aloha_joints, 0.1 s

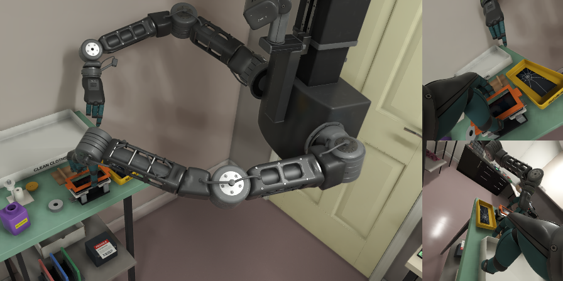R joints -56 128 44 76 152 -64 -87, 593 -332 94, 12 -1 -99, 8 100 0, 39, tips 15 10 124, 15 84 126, 6 44 74, -10 40 66. L joints 80 -2 -60 42 81 -71 -35, 669 -83 62, -1 0 -100, -32 95 1, 54, tips 15 -11 124, 24 -79 126, 6 -79 125, -10 -43 56. Torso joints 514. Base. Camera 743 819 907, -36 -70 -62, -91 39 9
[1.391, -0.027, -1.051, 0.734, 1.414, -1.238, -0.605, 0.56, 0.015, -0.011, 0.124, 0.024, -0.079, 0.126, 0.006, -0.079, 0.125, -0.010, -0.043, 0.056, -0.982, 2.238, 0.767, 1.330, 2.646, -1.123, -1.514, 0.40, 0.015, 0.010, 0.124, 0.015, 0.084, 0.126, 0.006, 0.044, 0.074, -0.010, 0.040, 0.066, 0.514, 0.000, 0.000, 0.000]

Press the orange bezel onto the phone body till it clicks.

[1.398, -0.021, -1.097, 0.724, 1.458, -1.215, -0.607, 0.41, 0.017, -0.040, 0.119, 0.023, -0.067, 0.124, 0.006, -0.066, 0.122, -0.010, -0.043, 0.056, -0.981, 2.238, 0.768, 1.330, 2.646, -1.125, -1.513, 0.40, 0.015, 0.010, 0.124, 0.015, 0.084, 0.126, 0.006, 0.044, 0.074, -0.010, 0.041, 0.066, 0.513, 0.000, 0.000, 0.000]
